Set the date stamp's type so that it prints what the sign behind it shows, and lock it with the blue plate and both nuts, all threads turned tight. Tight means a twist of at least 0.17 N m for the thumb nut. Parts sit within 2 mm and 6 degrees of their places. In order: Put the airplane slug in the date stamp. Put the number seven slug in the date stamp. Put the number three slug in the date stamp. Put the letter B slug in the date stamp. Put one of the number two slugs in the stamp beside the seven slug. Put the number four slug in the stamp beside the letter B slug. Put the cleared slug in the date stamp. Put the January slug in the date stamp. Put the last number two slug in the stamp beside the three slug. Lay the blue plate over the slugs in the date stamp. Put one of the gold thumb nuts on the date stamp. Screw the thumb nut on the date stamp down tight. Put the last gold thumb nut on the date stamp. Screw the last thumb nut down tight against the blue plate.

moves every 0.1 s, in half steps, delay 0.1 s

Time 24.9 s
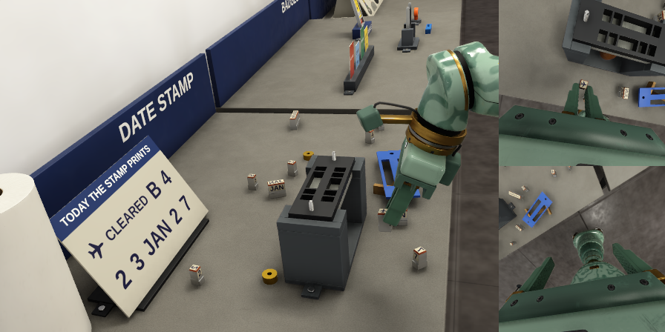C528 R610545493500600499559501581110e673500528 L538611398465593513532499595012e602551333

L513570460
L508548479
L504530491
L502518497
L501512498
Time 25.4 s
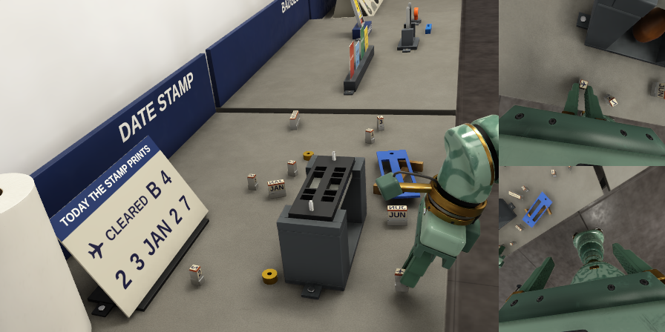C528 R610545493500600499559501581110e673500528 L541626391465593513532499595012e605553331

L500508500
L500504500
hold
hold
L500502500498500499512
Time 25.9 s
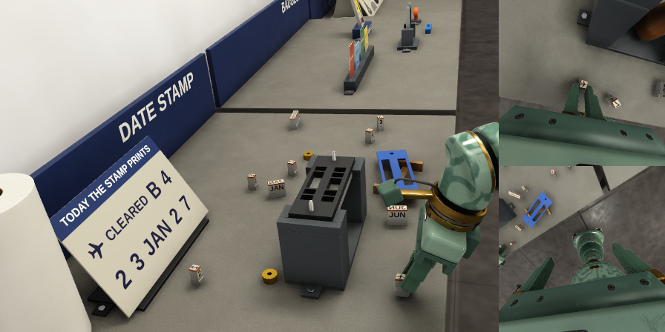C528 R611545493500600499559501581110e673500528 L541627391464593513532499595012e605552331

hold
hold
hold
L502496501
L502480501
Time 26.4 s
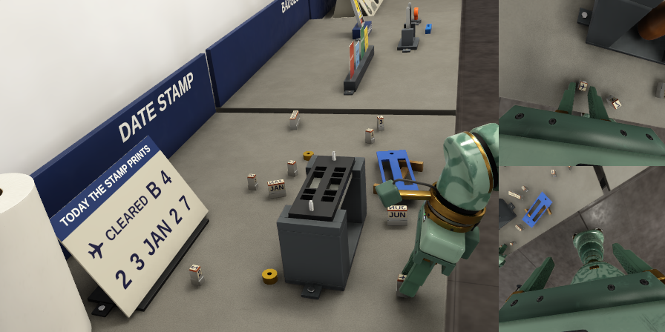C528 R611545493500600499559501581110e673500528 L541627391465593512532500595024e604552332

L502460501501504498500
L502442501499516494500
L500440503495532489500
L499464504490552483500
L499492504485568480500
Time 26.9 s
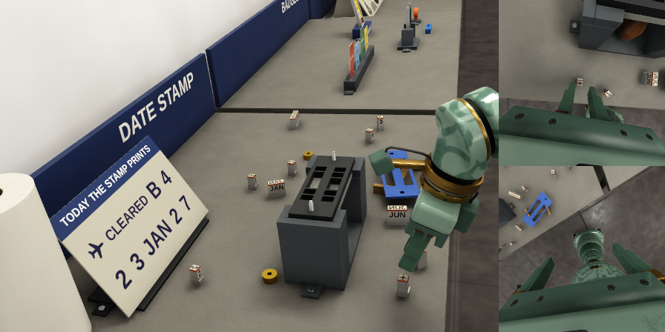C528 R611545493500600499559501581110e673500528 L541615392479596516559500581024e604552331

L498508503481574482500
L497512500480574483500
L500512497478574487500
L498512499478570489500e462486537
L497512498482552495500e469488530
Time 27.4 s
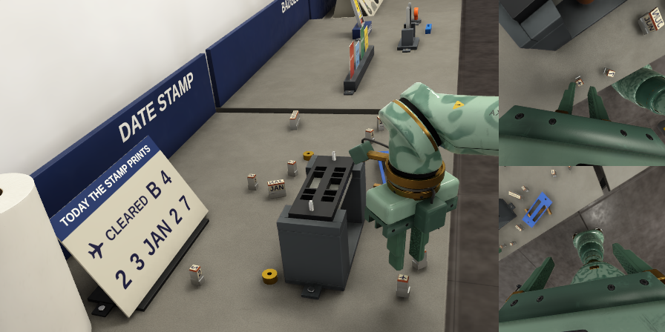C528 R610545493500600499559501581110e673500528 L540618392498600506595500531024e594549341

L497510498487536498500e479492522
L500510497493518500500
L501506498
L501504498500500500500
L502502501
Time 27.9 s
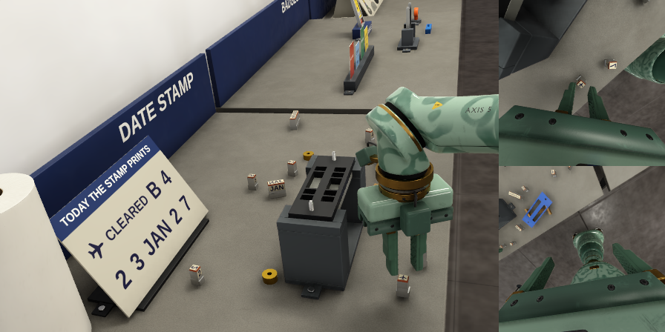C528 R611545493500600499559501581110e673500528 L540621391500600499599500515024e591548344

hold
hold
hold
L500500500500514500500
L500502500500532500500
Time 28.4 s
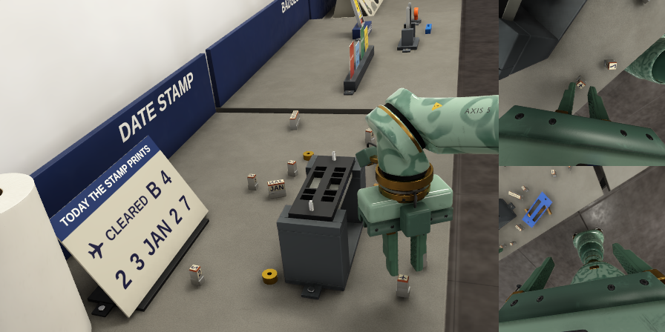C528 R611545493500600499559501581110e673500528 L540621391500600499599500511024e591548344

L500502500502542501500
L499500502502548501500
L499502502500550500500
L500506500500546500500
L500514500501532498500
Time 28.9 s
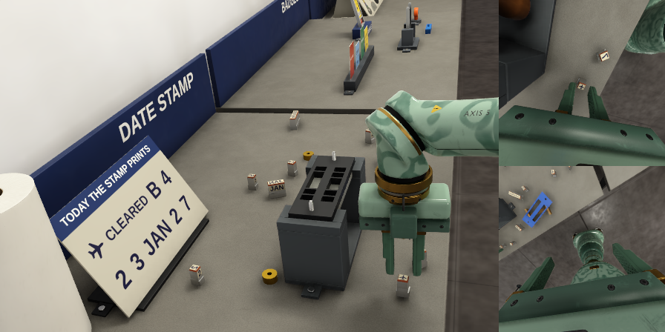C528 R610545493500600499559501581110e673500528 L539622392500600500595500469024e591549344

L500522500500516500500
L500522500500506500500
L501516498
L501508498
L500502500502500501483
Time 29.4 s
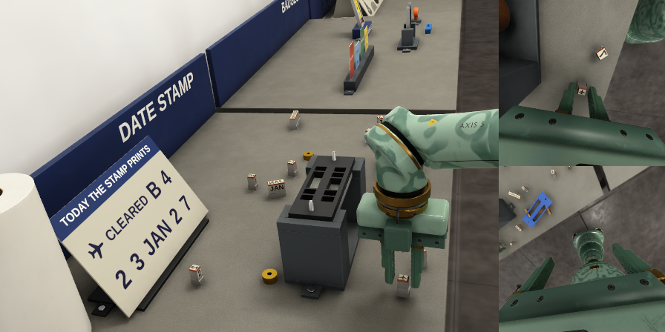C528 R610545493500600499559501581110e673500528 L539627392500600500592500461022e590549345

hold
L502500501
hold
L500496500500498500500
L499478504500488500500
L494454513500474500500
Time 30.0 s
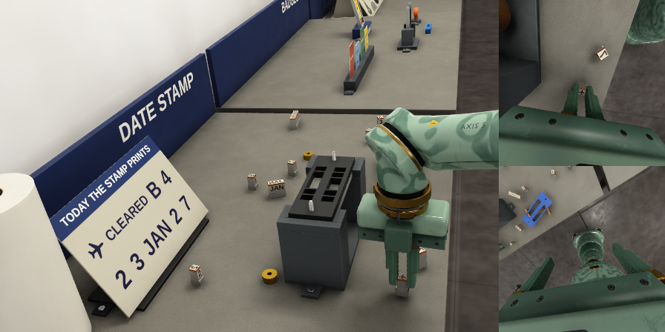C528 R610545493500600499559501581110e673500528 L539624393500600501595501467013e590549345

L488436528498446499500
L481428541497418500500e479474527
L478426546499406502500e476468534
Re500500500 L477426547500402500500e477464540
L478428548500402500500e476464544
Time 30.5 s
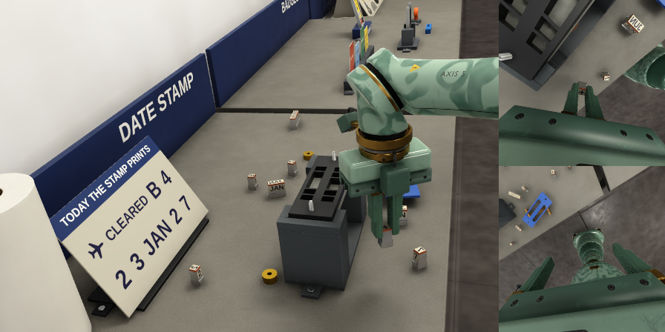C528 R611545493500600499559501581110e673500528 L533605404500600500590500544013e586542352

L478430546499402502500e481458545
L478436546500402500500e480458549
L477446547500402500500e482462553
L478458548499402502500e483474552
L478468548499402502500e482486553
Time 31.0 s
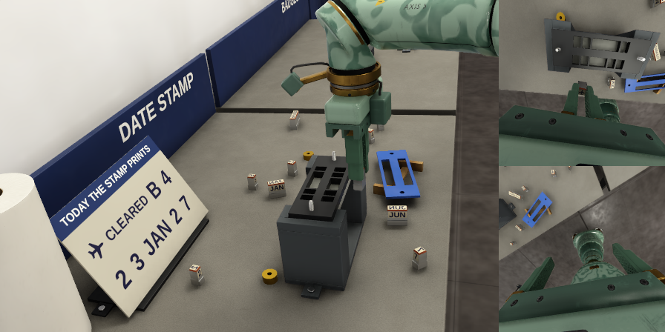C528 R610545493500600499559501581110e673501528 L527590416500600499519501598013e580532365

L478478546500402500500e484488555
L478486546502400501500e487488554
L478488546500400503500e487496554
L478488548499402502500e490502556
L479490547499404502500e490502559
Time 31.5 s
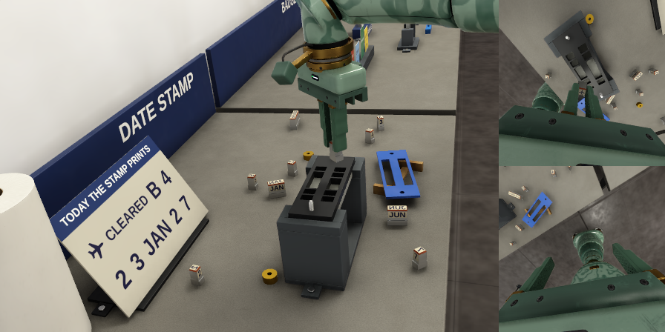C528 R610545493500600499559501581110e673500528 L521587428501600499440501580013e576531381

L479492544500410503500e493502556
L483498535500428503500e495506545
L489506522500450503500e494510530
L496508509500474500500e497508515
L499506502500492500500e498504506
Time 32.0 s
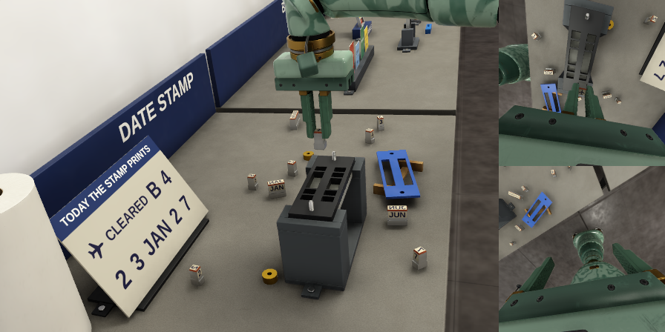C528 R610545493500600499559501581110e673500528 L517587436500600499406501534013e575532392

L502506501
hold
L501500498
L501500498
hold
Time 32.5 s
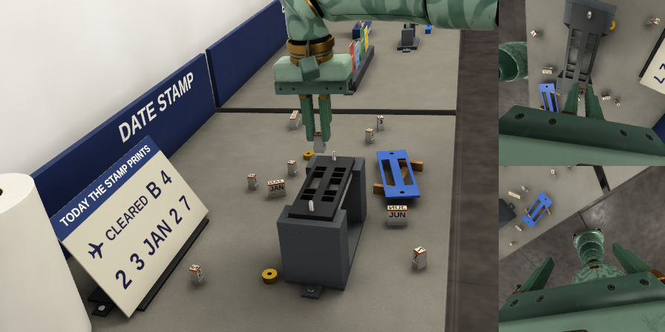C528 R610545493500600499559501581110e673500528 L517588436500600499406500534013e575533392

hold
hold
L500510500502500501500
L500520500503500502500
L500522500503500502500
L500518500
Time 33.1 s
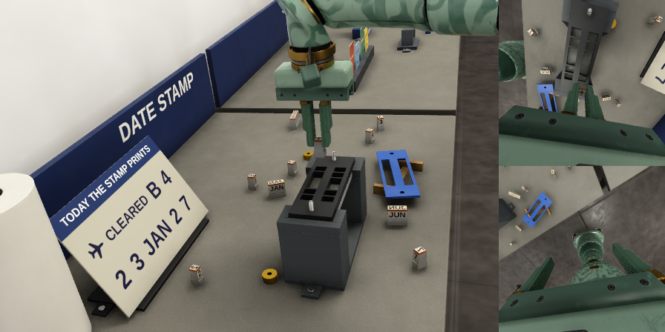C528 R610545493500600499559501581110e673500528 L517592436499600501406499534013e574534390

L500516500
L501514498
L501512498
L503510500
L502508501
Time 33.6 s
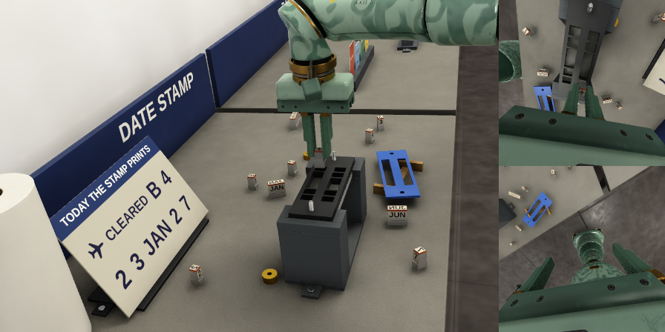C528 R610545493500600499559501581110e673500528 L517596436499600501406499534013e574536390

L500508500
L500508500
L500510500
L501510498
L503508500
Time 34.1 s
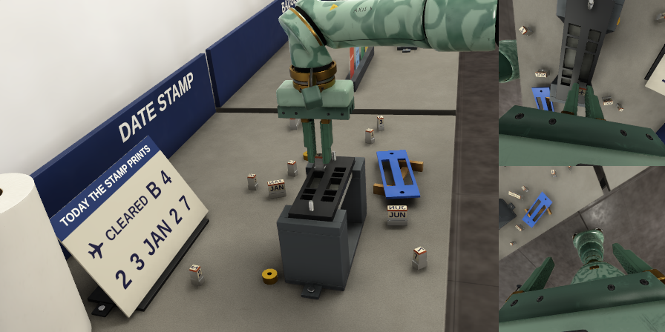C528 R610545493500600499559501581110e673500528 L517598436499600501406499534013e574537390

L502504501
hold
hold
L500500500500500500510
L500500500500500500505
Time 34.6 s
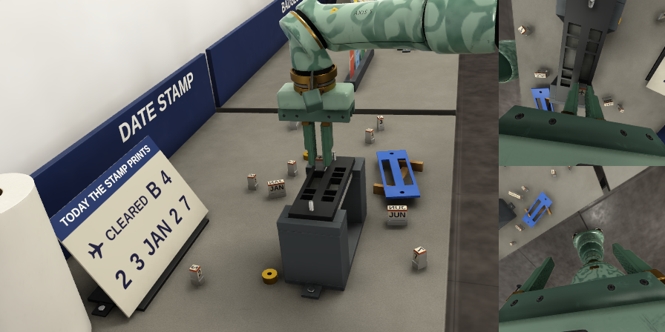C528 R610545493500600499559501581110e673500528 L517599436499600501406499534023e574538390

L501496498
L503478500
L504458498500506500508
L512448489500522500500
L521450481500542500500
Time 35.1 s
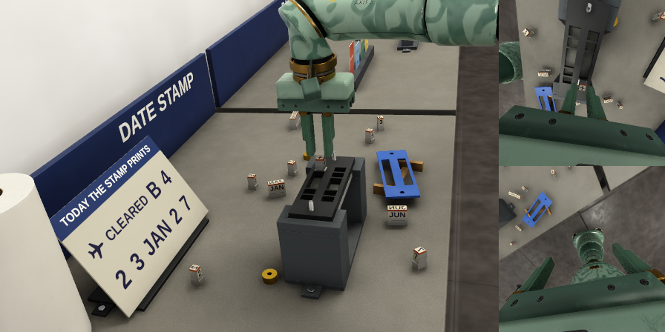C528 R610545493500600499559501581110e673500528 L518592435499600501409498541026e574535388

L533476470500564500500
L541504463500582497500e510504436
L543520459500588497500
L544528458500592497500
L544536458498590499500
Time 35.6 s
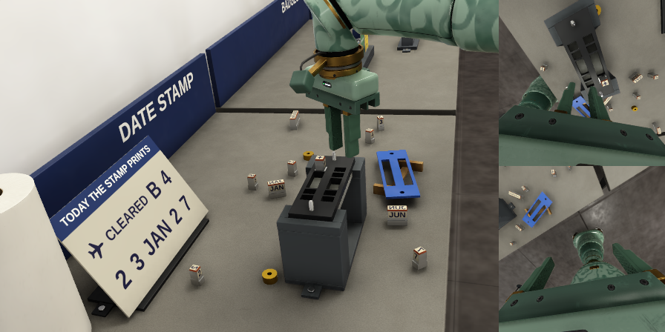C528 R610545493500600499559501581110e673500528 L528592426500600501460499592026e577537371

L544542458498590499500
L546548459500590497500
L546554459500592497500
L543556459500592500500
L543558459500590500500
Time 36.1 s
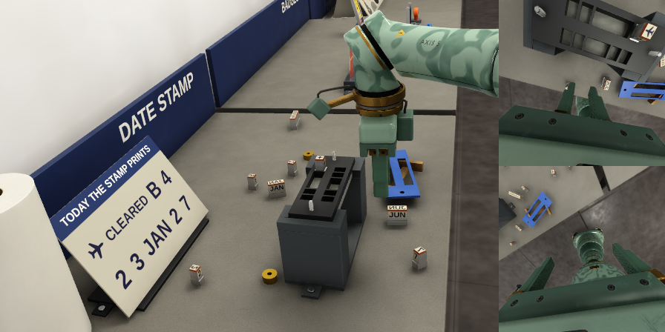C528 R610545493500600499559501581110e673500528 L541608413500600500551500586026e583546356

L543556459500588500500
L542552461501584498500
L532544469498566499500
L522534479498546499500
L511522491500524500500
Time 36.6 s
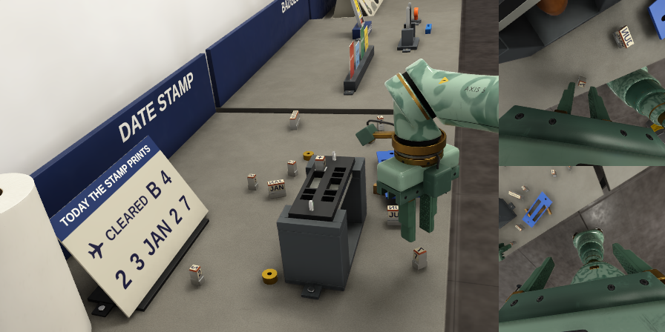C528 R611545493500600499559501581110e673500528 L549619406500600499590500544026e589551347

L504510498
L503504500
L500502500
L500500500
hold
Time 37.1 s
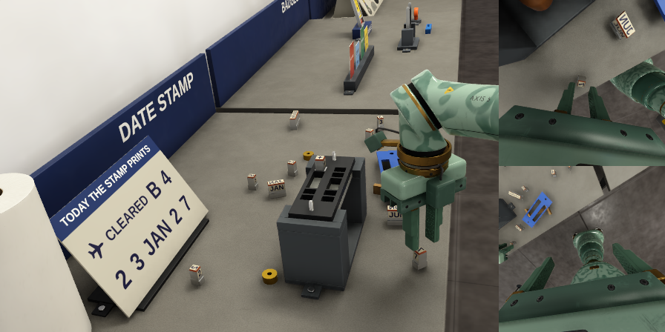C528 R610545493500600499559501581110e673500528 L550621405500600499591500541026e589551346

hold
L499514502
L495528504503500500500
L496526502
L500518500
L502510501
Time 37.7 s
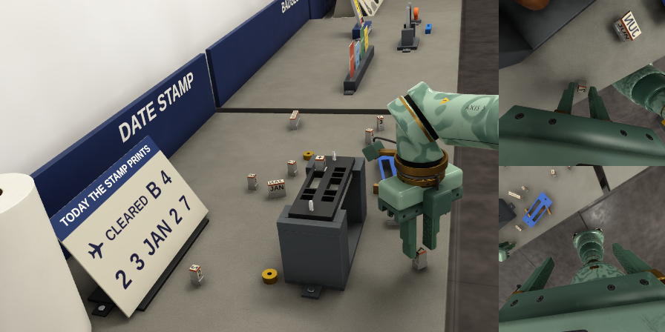C528 R610545493500600499559501581110e673500528 L549626406500600501591500541026e588552347

L502504501500500500481
hold
L501500498
hold
L500496500500498500500
L494480501500486500500
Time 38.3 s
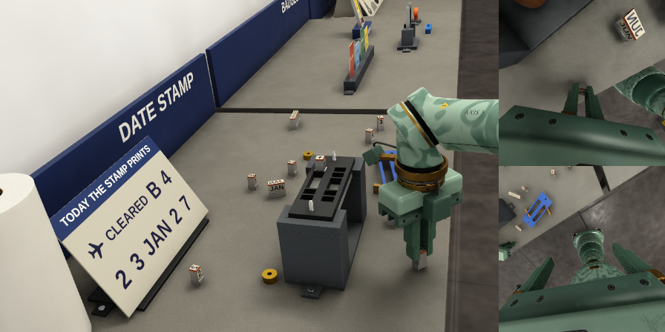C528 R611545493500600499559501581110e673500528 L549627406500600501591500541013e588553348

L486460502500470500500e496482502
L474444506500444500500
L464436509500422500500
L459432510498412499500
L457432509497408500500
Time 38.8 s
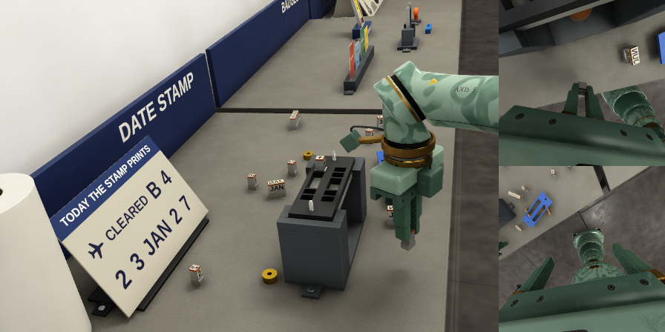C528 R610545493500600499559501581110e673501528 L541612407500600501555499584013e586548351

L457432509499406502500
L457434509499406502500
L456436511500404500500
L456440511500404500500
L457448509500406503500
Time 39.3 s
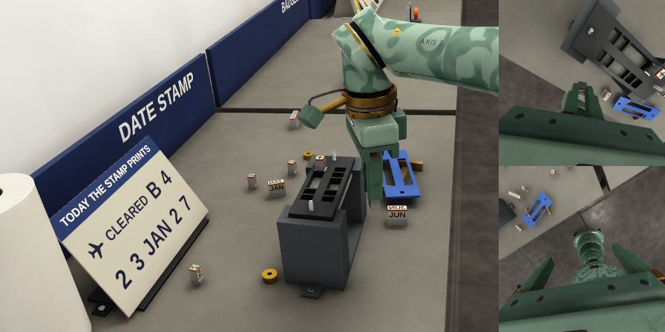C528 R610545493500600499559501581110e673501528 L531596410500600501478499597013e582541359

L458458507500406503500
L458470507499406502500e488470541
L458482507499412502500
L468494507500432503500
L480506503500454503500
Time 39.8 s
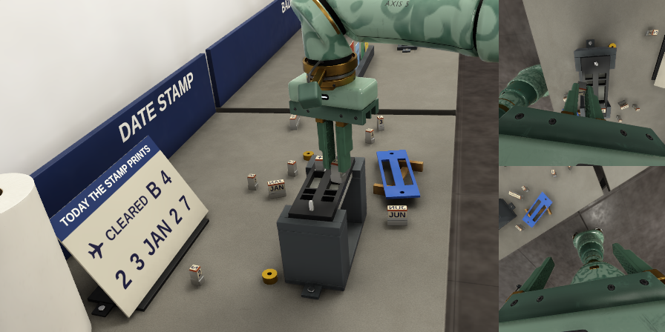C528 R610545493500600499559501581110e673500528 L519588412499600501410499544013e578535370

L490508500500476500500
L497508500500492500500
L502506501
L503504500
hold
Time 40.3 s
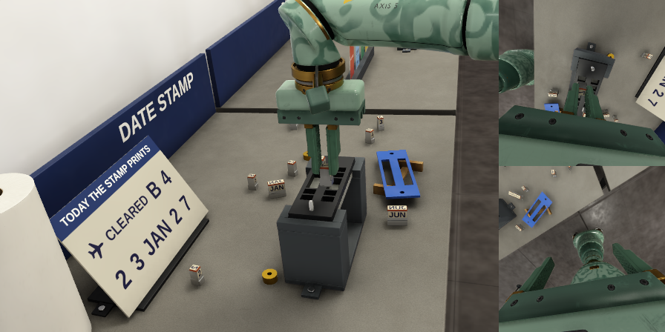C528 R610545493500600499559501581110e673500528 L517590412499600500406499534013e578536371

hold
hold
L498508499
L500516497
L500518497501502498500
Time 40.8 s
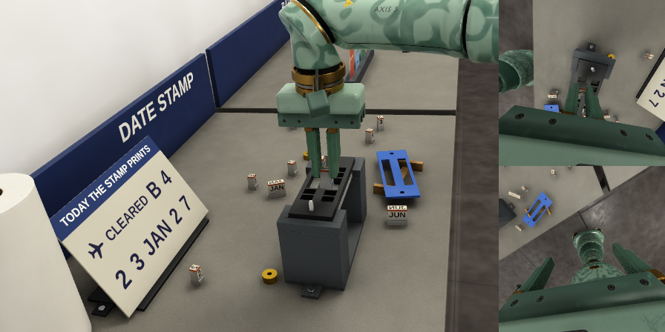C528 R610545493500600499559501581110e673500528 L517592412499600500406499534013e577536371

L500516500
L502514501500500500500
L502512501
L500510500
L500508500
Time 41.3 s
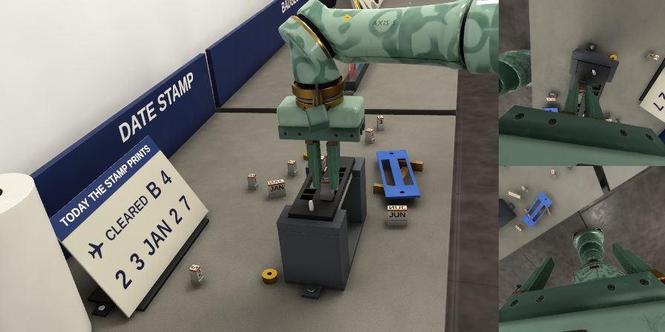C528 R610545493500600499559501581110e673500528 L517596412499600501406499534013e577538371

L501508498
L501510498
L503510500
L502508501
L500504500
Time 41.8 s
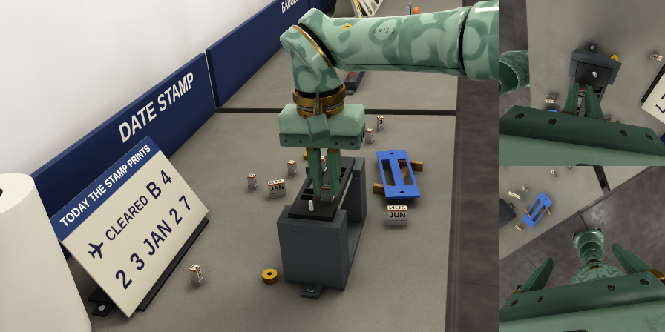C528 R611545493500600499559501581110e673500528 L517599412499600501406499534013e577539371

hold
hold
hold
L501502498500500500510
L501502498500500500505
hold
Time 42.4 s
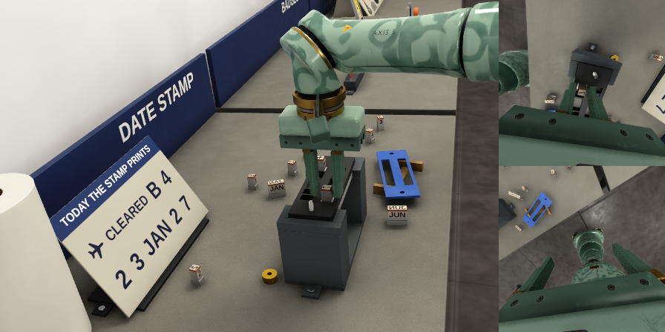C528 R610545493500600499559501581110e673500528 L517599412499600501406499534021e577539371

L502498501
L502486501
L502466501
L500454500
L500452500
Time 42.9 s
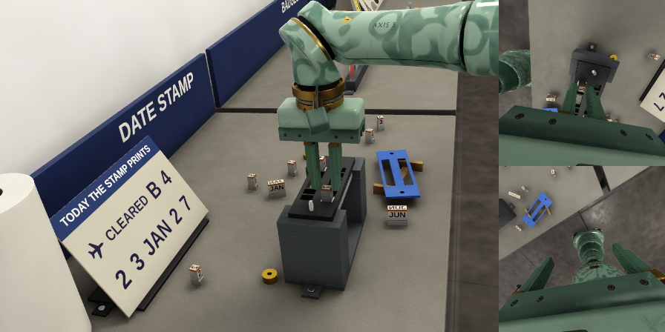C528 R610545493500600499559501581110e673500528 L517593412499600501406499534018e577537371

L502464501
hold
hold
hold
hold
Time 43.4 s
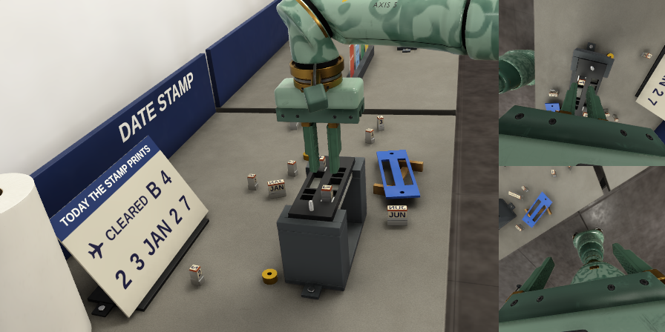C528 R610545493500600499559501581110e673500528 L517589412499600501406499534018e577536371

hold
B502504495
B507510486
L498500499 B512516476
B517522468
B520527461
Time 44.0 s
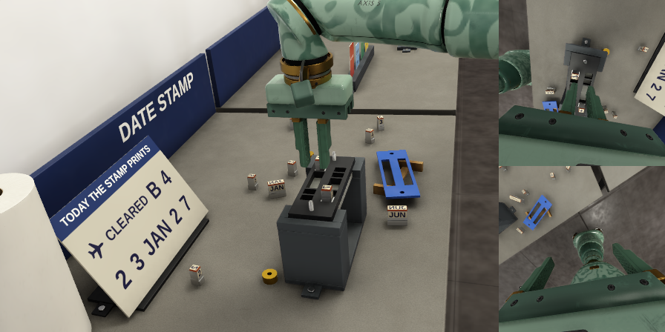C528 R608545495499600499563501578110e671500527 L510589419499600501408499539018e566536377

B523530456
B525531453
B526533451
B525532452
B523530455
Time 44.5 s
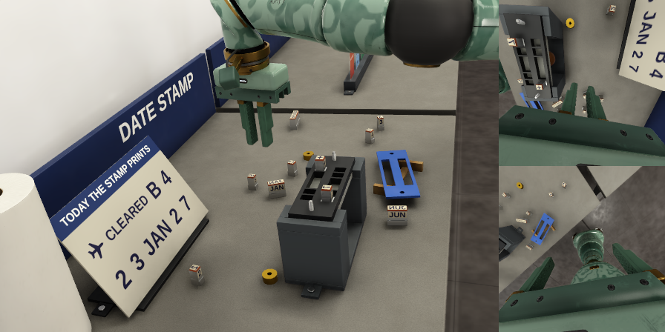C528 R597545506499600499576501565110e667500525 L487589450500600501417499556018e537536396

B520527461
B516522468
B512516476
B507509486
hold
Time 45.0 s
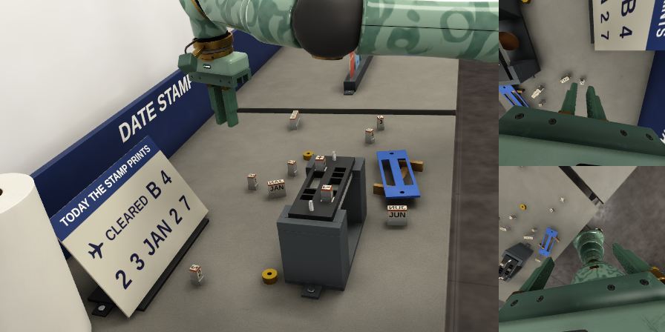C528 R593545512500600499583501556110e664500524 L477589468500600501423499564018e520536410

hold
hold
hold
hold
hold
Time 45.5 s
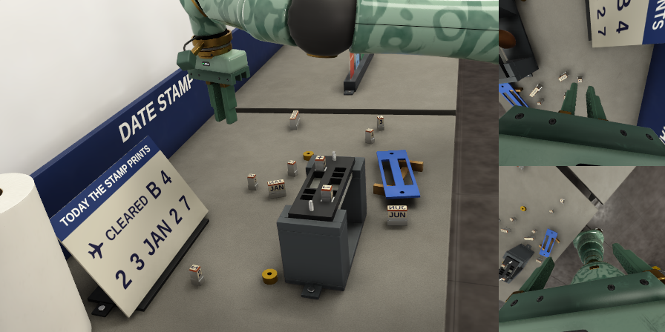C528 R593545512499600499583501556110e664500524 L477589469500600501424499564018e520536410

hold
R523498509500510500500 L516502509500518500508
R546500522500522500500 L529510521500540500500
R576498538500536500500 L549516534500564500500
R598498549500548500500 L565520546500584500500
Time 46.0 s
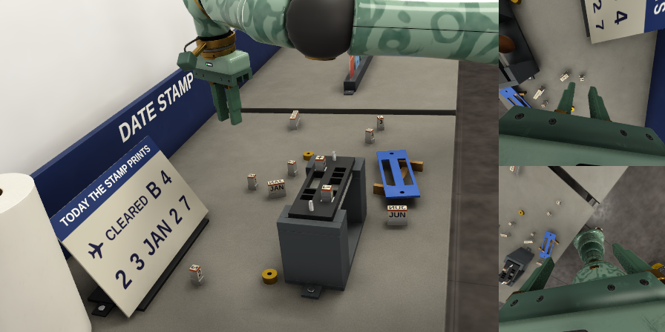C528 R599545516499600500589501546110e673500529 L481591472500600501438499578026e520537410

R611498554500554500500 L574524552500594500500
R611498554501554498500 L571524552500596500500
R609498554500554497500 L572524551501598498500
R604498551500552497500 L572524551500598497500
R581498537501540498500 L572524551500596500500
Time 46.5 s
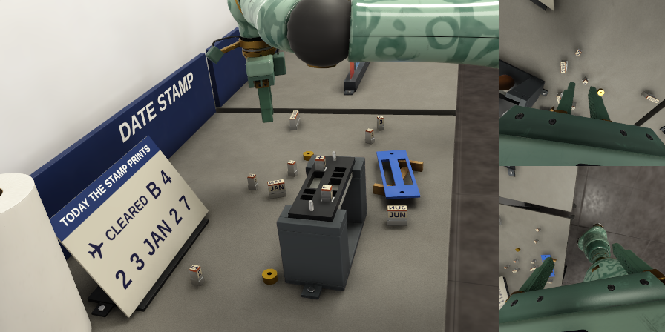C528 R631545532499600500600501494110e702502536 L502598487500600500531500595026e520542417

R555498526501528498500 L571524552500598500500
R528498512 L571526552501598498500
R508500503 L569526551501596498500e511518544
L572526551500596500500
L572524551500598500500
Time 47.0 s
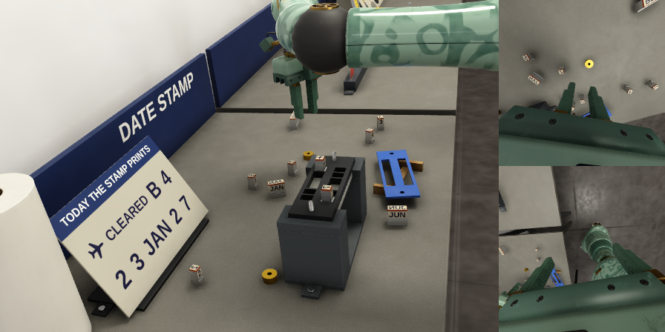C528 R638545535500600500598500482110e709503536 L520604500500600500591500542026e523547429

R503500500500502500500 L572524551500598500500
L571524552501596498500
R500498500500500500500 L571524552501598498500
L572526551500598500500
L572526551500598500500
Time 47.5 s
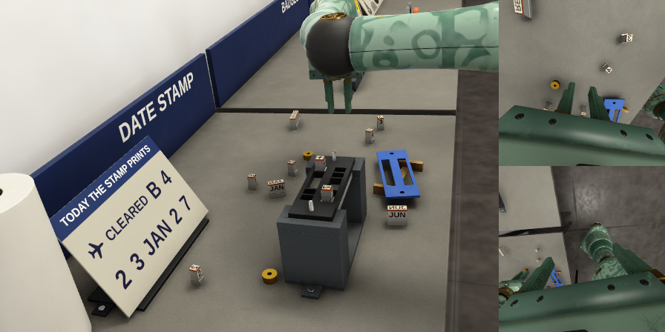C528 R638545535500600500598500481110e709503536 L541612516500600499583500445026e530556444

L571524552501596498500
L569524551503596500500
L565524546502590501500
L552522537502570501500
L536518525501550498500
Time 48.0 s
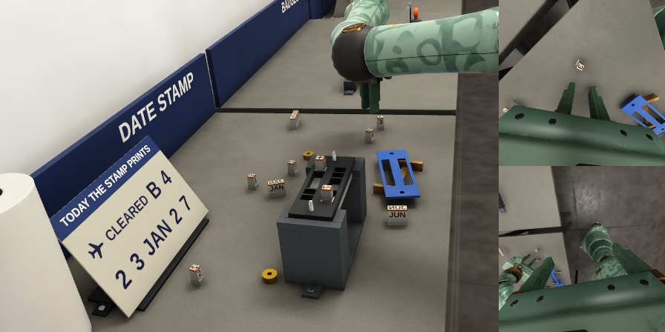C528 R638545535500600500598500481110e709503536 L559619529500600499515500401026e542564458

L518512513501526498500
L506508502
L498504499502500501500
L498502499
hold
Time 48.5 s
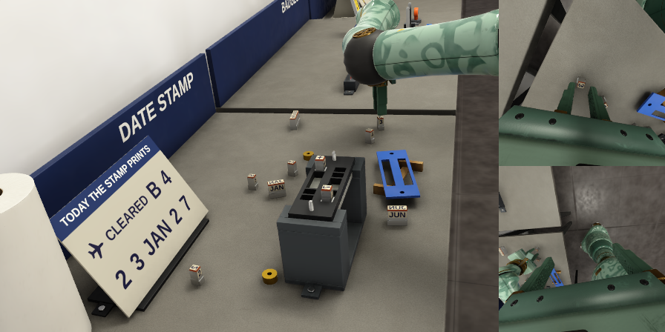C528 R638545535500600500598500481110e709503536 L561621531500600500504500400026e544566460

hold
hold
L503512500
L503526502
L502526501
L501518498
